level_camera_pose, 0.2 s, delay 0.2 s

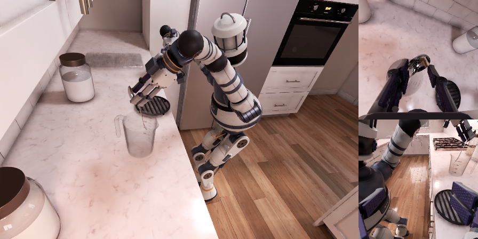R 33 356 985, 36 34 -87, -93 5 -36, 120. L -98 322 533, -62 78 9, -30 -34 89, 39. Camera 572, 7 61 79, 99 -11 0
R508589496536534413407505464120 L475580383438578509470466589039

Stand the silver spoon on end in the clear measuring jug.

L473600383448585511466468589029
